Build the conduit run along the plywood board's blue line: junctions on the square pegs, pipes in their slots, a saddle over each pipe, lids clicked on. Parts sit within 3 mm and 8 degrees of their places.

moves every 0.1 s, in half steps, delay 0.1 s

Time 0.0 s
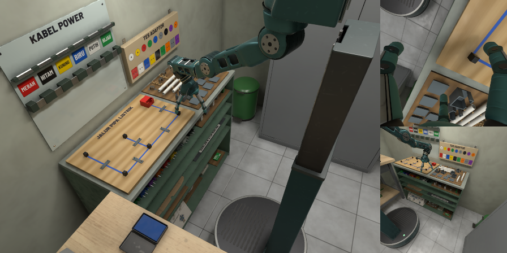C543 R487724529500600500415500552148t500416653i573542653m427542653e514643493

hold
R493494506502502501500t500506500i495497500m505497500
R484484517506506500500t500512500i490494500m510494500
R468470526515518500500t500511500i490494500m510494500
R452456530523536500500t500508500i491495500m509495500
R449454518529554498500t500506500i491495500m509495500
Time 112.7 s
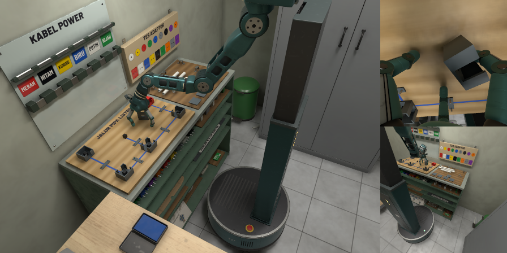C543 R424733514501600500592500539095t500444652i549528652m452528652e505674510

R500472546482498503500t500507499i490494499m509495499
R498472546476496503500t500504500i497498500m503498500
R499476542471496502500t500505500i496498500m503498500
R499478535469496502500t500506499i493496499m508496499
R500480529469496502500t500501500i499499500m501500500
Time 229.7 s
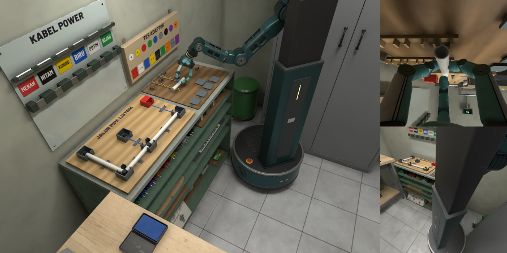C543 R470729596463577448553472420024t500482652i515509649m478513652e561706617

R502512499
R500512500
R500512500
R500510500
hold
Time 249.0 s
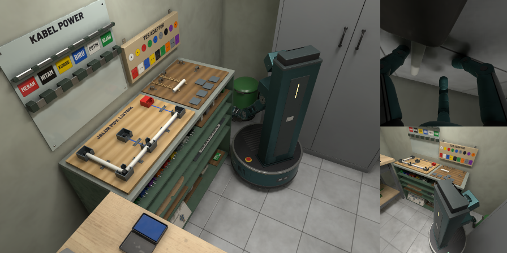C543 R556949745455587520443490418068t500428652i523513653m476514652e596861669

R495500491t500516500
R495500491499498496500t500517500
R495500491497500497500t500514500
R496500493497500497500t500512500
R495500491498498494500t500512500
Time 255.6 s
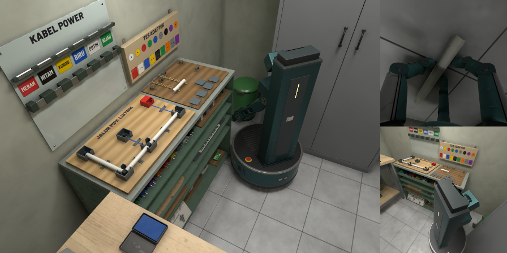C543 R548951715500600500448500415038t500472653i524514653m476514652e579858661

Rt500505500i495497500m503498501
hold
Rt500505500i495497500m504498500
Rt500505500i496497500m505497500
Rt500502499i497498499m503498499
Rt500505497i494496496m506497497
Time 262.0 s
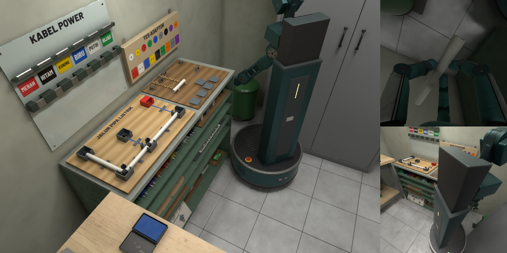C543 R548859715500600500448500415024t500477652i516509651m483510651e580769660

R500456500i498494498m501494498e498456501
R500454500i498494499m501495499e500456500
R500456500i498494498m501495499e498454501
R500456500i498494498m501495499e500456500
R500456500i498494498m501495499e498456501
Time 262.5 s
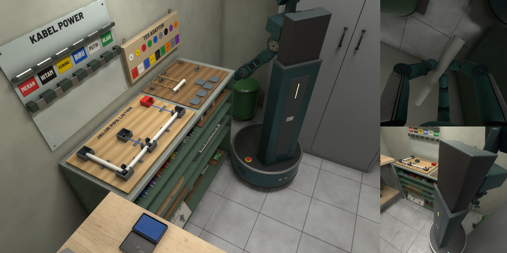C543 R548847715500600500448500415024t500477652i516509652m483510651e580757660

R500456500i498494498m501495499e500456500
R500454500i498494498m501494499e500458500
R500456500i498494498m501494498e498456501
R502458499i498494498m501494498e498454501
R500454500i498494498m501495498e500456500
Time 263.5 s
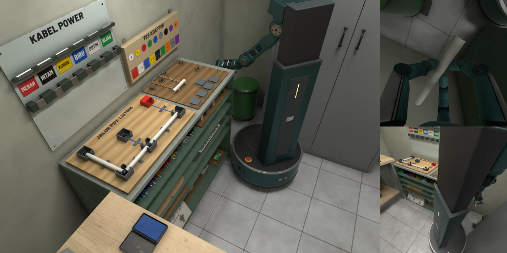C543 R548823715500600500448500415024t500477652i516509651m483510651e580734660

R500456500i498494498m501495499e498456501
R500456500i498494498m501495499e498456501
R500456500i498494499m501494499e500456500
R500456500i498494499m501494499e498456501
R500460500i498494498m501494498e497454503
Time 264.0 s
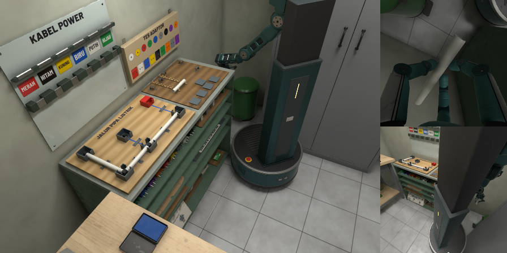C543 R548812715500600500448500415024t500477652i516509651m483510651e580722660

R500466500i498494498m501495499e491448507
R500472500i498494498m501495499e492454508
R500480500i498494498m501495499e495470504
R502488499i498494498m501494498e498488501
Ri498494498m501494498
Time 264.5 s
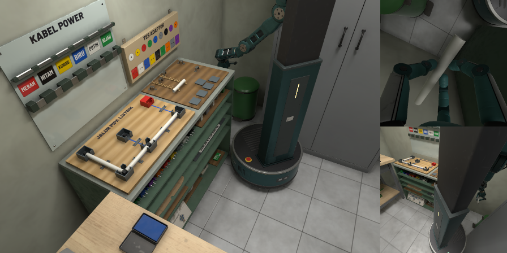C543 R548803715500600500448500415024t500477652i516509651m483510651e579710662

Ri498494498m501495499
Ri498494498m501495499
R500498500i498494498m501495499
Ri498494498m501494499
Ri498494498m501494499
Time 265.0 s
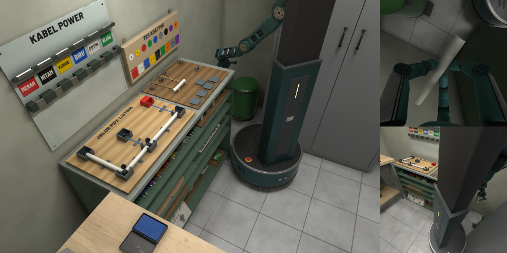C543 R548803715500600500448500415024t500477652i516509651m483510651e579710661

R500492500i498494498m501494498e498490501
R500476500i498494498m501494498e498474501
R500460500i498494498m501495498e498460501
R500452500i498494498m501495499e499456498
R502454499i498494498m501495499e500456500
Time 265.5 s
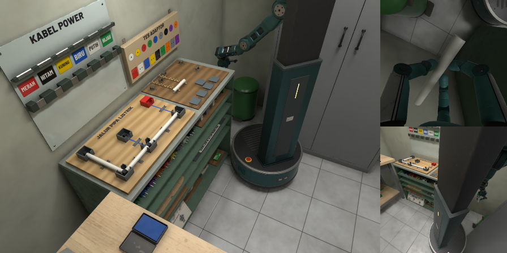C543 R548799715500600500448500415024t500477652i516509651m483510651e579706661

R502464499i498494498m501495499e498460501
R500480500i498494498m501495499e497474503
Ri498494498m501494499e498492501
Ri498494498m501494499
Ri498494499m501494499
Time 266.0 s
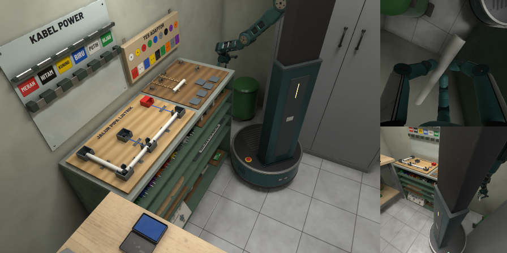C543 R548790715500600500448500415024t500477652i516509651m483510651e579697662

R500498500i498494498m501494498
Ri498494498m501494498
R499500496499508502500i498494498m501495498
R495502491498518507500i498494498m501495499
R490500486495530512500i498494498m501495499
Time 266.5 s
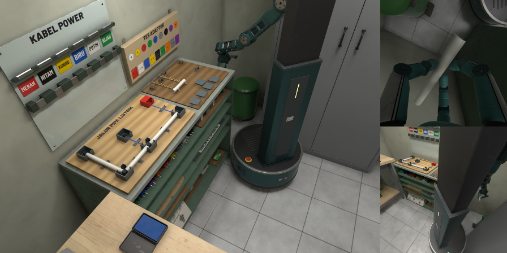C543 R548790715500600500447500415024t500477652i516509651m483510651e579698662

R486498481495540518500i498494498m501495499
R481494483494550522500i498494498m501494499
R477492484494556524500i498494498m501494499
R470484490494558524500i498494499m501494499
R469482492494558524500i498494498m501494498
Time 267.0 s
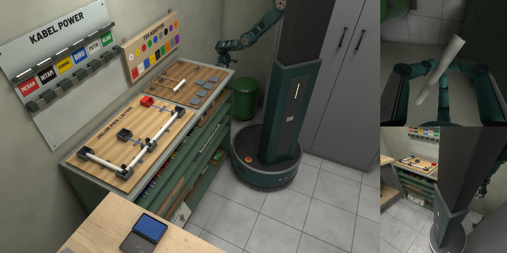C543 R543790711482598499419484443024t500477652i516509651m483510651e581699661

R466476497494558524500i498494498m501495498
R465470501494558524500i498494498m501495499
R462462506495558526500i498494498m501495499
R463456508495558526500i498494498m501495499
R466452512494558524500i498494498m501494498
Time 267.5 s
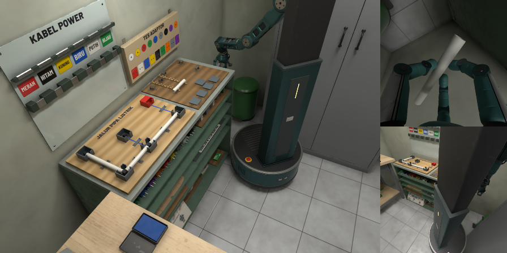C543 R533782710462592510408462493024t500477652i516509651m483510651e583701659

R466446514494558524500i498494498m501494498
R466440514493558527500i498494498m501495499
R466434514493558527500i498494498m501495499
R471428514491556527500i498494498m501495499
R474422511491556527500i498494498m501495499
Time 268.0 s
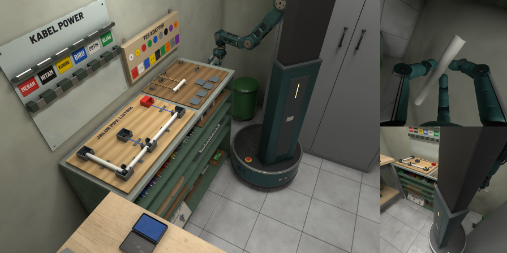C543 R523767714452583529428444541024t500477652i516509651m483510651e585702658

R479418508489556526500i498494498m501495499
R482414501487556527500i498494498m501494499
R487410497485556527500i498494499m501494499
R491408490483556528500i498494499m501495499
R495406483481556528500i498494499m501495499
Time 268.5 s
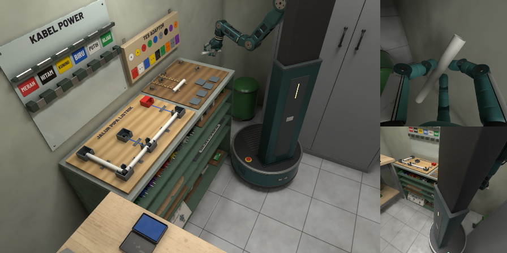C543 R518744716453575546474438574024t500477652i516509651m483510651e586704656

R501408473479554529500i498494498m501495498
R504410463476552527500i498494498m501495499
R508414454474552526500i498494498m501495499
R510420445470550525500i499494498m501495499
R513428436465548524500i499494498m501495498
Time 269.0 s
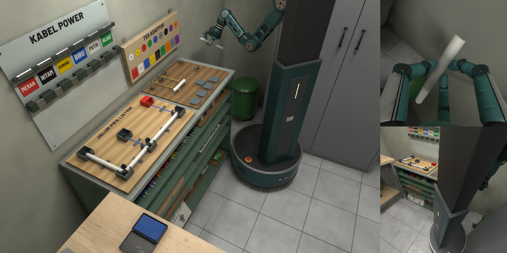C543 R518722709458574553524452585023t500477652i516509651m483510651e587705654

R513436428461546523500i499494498m501495498
R511446420458544522500i499494499m501495499
R509454414456542521500i499494498m501495499
R506462409453540517500i498494498m501495499
R503472412452534515500i498494498m501495499
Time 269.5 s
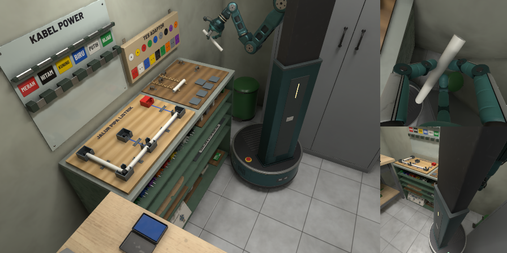C543 R522703687463583541568494573024t500477652i516509651m483510651e587706650

R498480419454530513500i499494499m501495499
R496486435461522509500i499494499m501495499
R497490451471516506500i499494499m501495499
R498494471482510503500i498494498m501495498
Ri498494498m501495498
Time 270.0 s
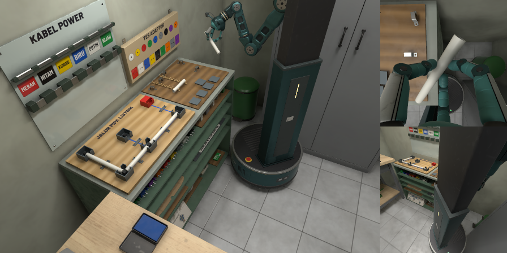C543 R521698669462590520582524552024t500477652i516509651m483510651e586707647

Ri498494498m501495499
Ri499494498m501495499
Ri499494498m501495499
R500500500i499494499m501495499
Ri499494499m501495499 B500500499
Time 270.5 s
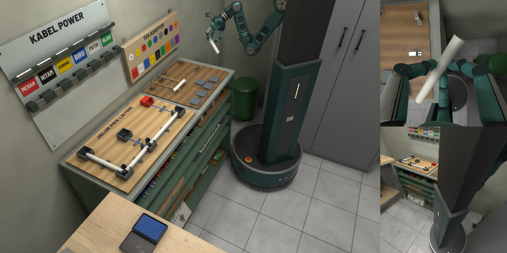C543 R521698666461591516583527548024t500477652i516509651m483510651e586707646

Ri499494499m501495499 B498500495
Ri498494498m501495498 B494500488
Ri498494498m501495498 B490500480
Ri498494498m501495499 B486500472
Ri499494498m501495499 B483501465
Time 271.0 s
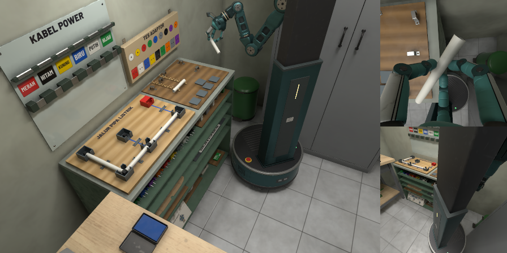C543 R523698667462591517584527546024t500477652i516509651m483510651e588707645

R502498499i499494498m501495499 B480501458
Ri499494499m501495499 B476501452
Ri499494499m501495499 B473501446
Ri499494499m501495499 B470502440
Ri498494498m501495499 B468502434
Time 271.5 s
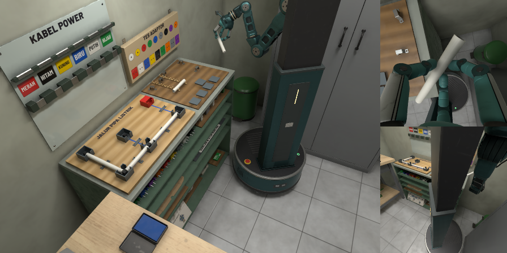C543 R537698671465591523591527532024t500477652i516509651m483510651e597707640

R502500499i498494498m501495499 B465502430
Ri498494499m501495499 B463503426
R500500500i499494499m501495499 B462503422
Ri499494498m501494498 B460503420
Ri498494498m501495499 B458503418
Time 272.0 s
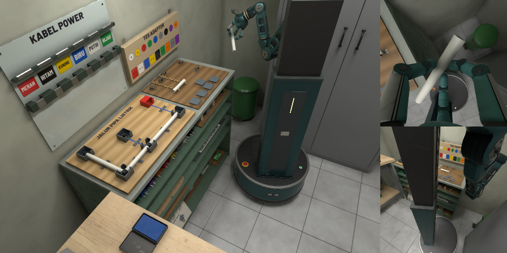C543 R558698673471591530596527510024t500477652i516509652m483510651e610707627

Ri498494498m501495499 B457504416
Ri499494498m501495499 B458504414
Ri499494498m501494498 B458504416
Ri499494498m501494498 B457504417
Ri499494499m501495499 B457504417
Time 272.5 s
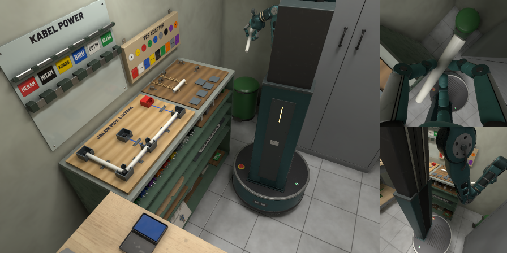C543 R588698667483591538594527477023t500477652i516509651m483510651e621707608

Ri499494499m501495499 B458504418
Ri499494499m501495499 B460504421
Ri498494499m501495499 B461503425
Ri498494498m501495498 B463503429
Ri498494498m501495498 B465503431
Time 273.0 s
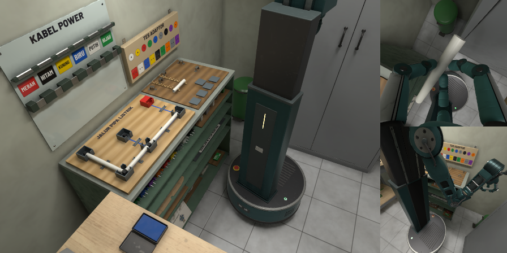C543 R612698653496591542582527450024t500477652i516509651m483510651e625707587

Ri498494498m501495499 B468503435
Ri499494498m501495499 B470503442
R501500502i499494498m501495499 B473502448
Ri499494498m501495499 B476502454
R499500502i499494499m501495499 B479502459
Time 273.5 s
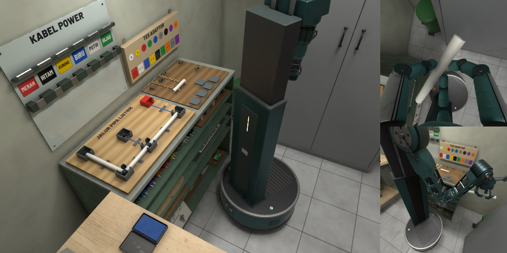C543 R626698638506591541568527432024t500477652i516509651m483510651e624707570

Ri499494499m501495499 B482502465
Ri499494499m501494499 B486502473
Ri498494498m501495498 B490501480
Ri498494498m501495498 B493501487
R501502502i498494498m501495498
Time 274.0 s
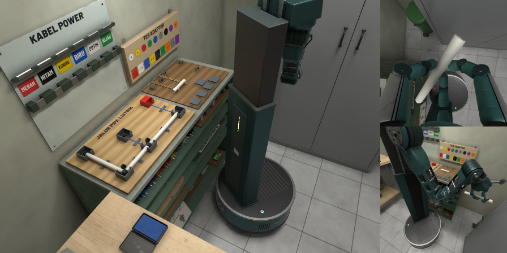C543 R631698629511591540559527424024t500477652i516509651m483510651e621707562

Ri499494498m501495499 B500501499
Ri499494498m501495499 B501501504
Ri499494498m501495499 B500501509
Ri499494499m501495499 B500501515
Ri499494499m501495499 B500501521
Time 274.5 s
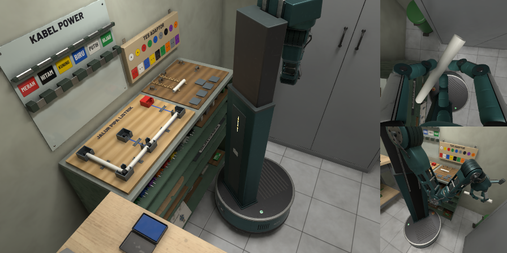C543 R631698629510591540560527424024t500477652i516509651m483510651e620707562

R498498501i499494499m501495499 B500501527
Ri498494498m501495499 B500501532
R498500501i498494498m501495499 B500501537
Ri498494499m501495499 B500501541
Ri499494499m501495499 B499501546
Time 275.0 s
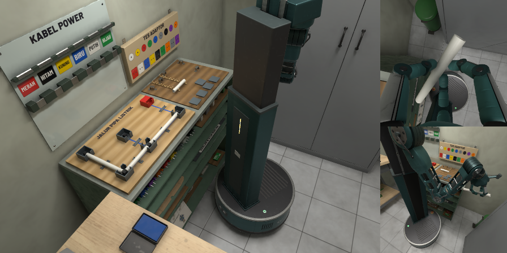C543 R618698633506591541568527431024t500477652i516509651m483510651e615707566

Ri499494499m501495499 B499501551
Ri498494498m501495499 B500501556
Ri498494498m501495499 B500501560
Ri498494498m501495498 B499501562
Ri499494498m501494498 B499501566
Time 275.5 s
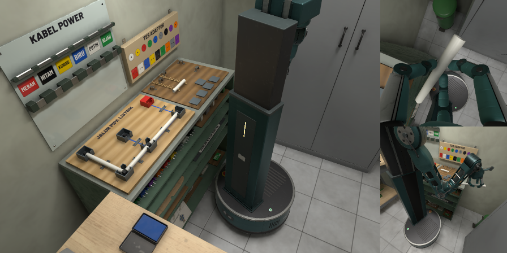C543 R595698637498591542580527446023t500477652i516509651m483510651e606707571

Ri499494498m501495498 B499501571
Ri499494498m501495499 B499501574
R498500501i499494498m501495499 B499501576
Ri499494498m501495499 B499502578
Ri499494499m501495499 B499502580
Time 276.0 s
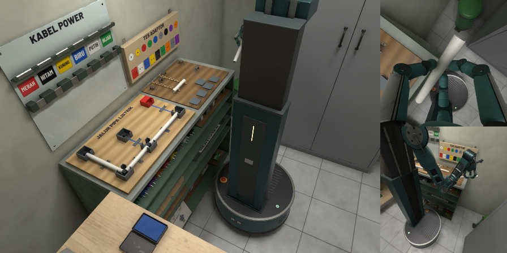C543 R564698636487591540591527468024t500477652i516509651m483510651e592707574

Ri499494499m501495499 B499502583
Ri499494499m501495499 B499502585
Ri498494499m501495499 B499502586
Ri498494499m501495499 B499502587
Ri498494498m501495498 B499502588
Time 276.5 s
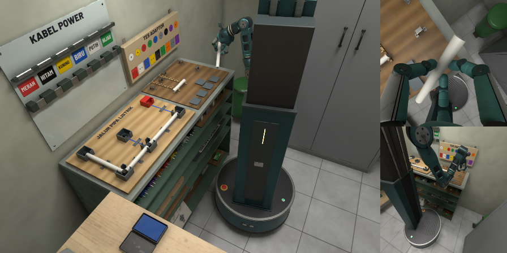C543 R529698624476591534596527497024t500477652i516509651m483510651e575707573

Ri498494498m501495499 B499502588
Ri499494498m501495499 B499502589
Ri499494498m501495499 B499502589
Ri499494498m501495498 B499502588
Ri499494499m501495499 B499502587
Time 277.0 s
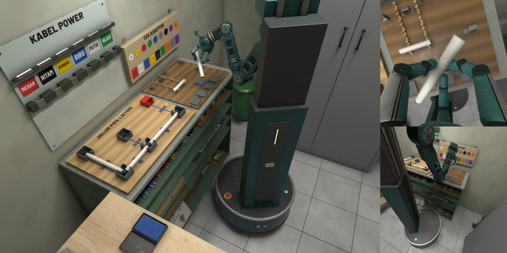C543 R498698600466591524592527529024t500477652i516509651m483510651e558707567

Ri499494499m501495499 B499502586
Ri498494498m501495499 B499502584
Ri498494498m501495499 B499502582
Ri498494498m501495498 B499502580
Ri499494499m501495499 B499502579
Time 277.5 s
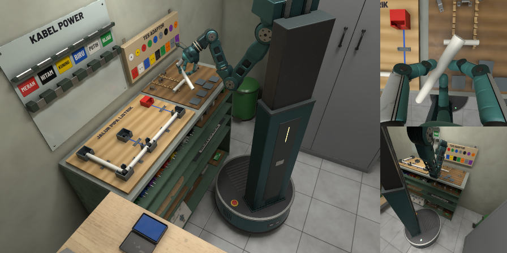C543 R478698569460591512578527556023t500477652i516509651m483510651e544707556

Ri499494499m501495499 B499502575
Ri499494498m501495499 B499503572
Ri498494498m501495499 B499503568
Ri498494498m501495498 B498503565
Ri499494498m501495498 B498503561
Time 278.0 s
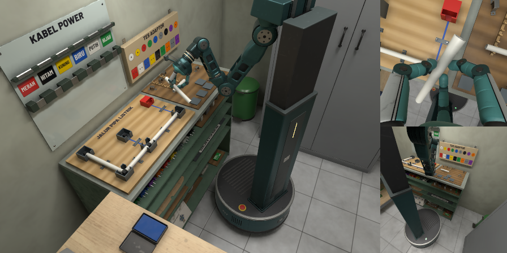C543 R468698538458591501560527575023t500477652i516509651m483510651e535707544

Ri499494499m501495499 B497503559
Ri499494498m501495499 B497503554
Ri499494498m501495499 B498503551
R501498502i498494498m501495499 B498503547
Ri499494499m501495499 B498503541
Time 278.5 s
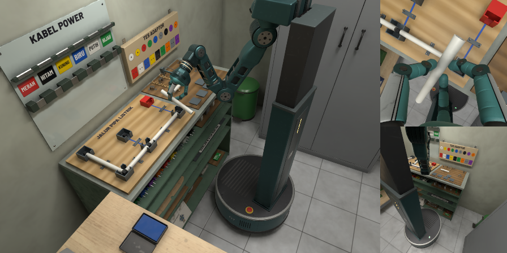C543 R466698515459591493544527586024t500477652i516509651m483510651e531707532

Ri499494499m501495499 B498503536
Ri499494499m501495499 B499503531
Ri498494499m501495499 B499503525
Ri498494498m501495498 B499503520
Ri498494498m501495498 B499503515
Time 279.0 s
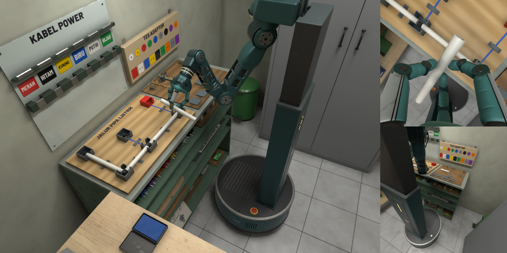C543 R468698499460591487532527591024t500477652i516509651m483510651e530707525

R501500502i499494498m501495499 B499503511
Ri499494498m501495499
Ri499494498m501495499
Ri499494499m501495499
Ri499494499m501495499
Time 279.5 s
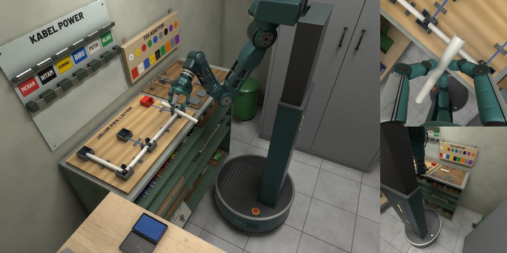C543 R469698494461591486528527592024t500477652i516509651m483510651e530707524

Ri499494499m501495499
Ri498494498m501495498
Ri498494498m501495498
Ri498494498m501495499
Ri499494498m501495499
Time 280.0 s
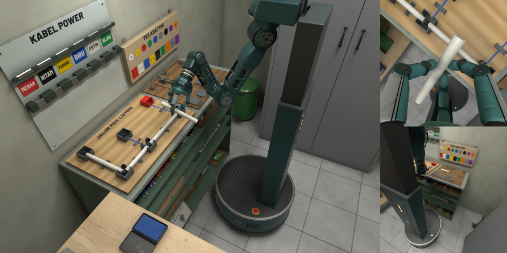C543 R469698494461591486528527592023t500477652i516509651m483510651e530707524

Ri499494498m501495499
Ri499494499m501495499
R497496505i499494499m501495499 B500500500
R490486517502502499500i499494499m501495499
R477478536505506496500i498494498m501495499
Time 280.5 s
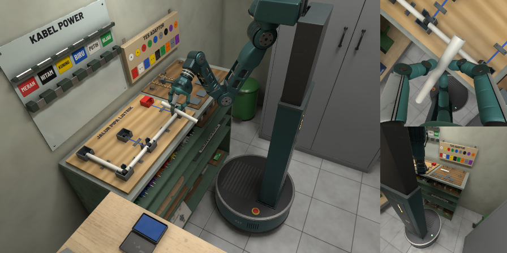C543 R469698494461591486528527592024t500477652i516509651m483510651e530707524

R459482561509512489500i498494498m501495499
R441490585512518484500i498494498m501495498
R430498600512524482500i499494498m501495498
R426506608514526482500i499494499m501495499
R430514613515524479500i499494498m501495499
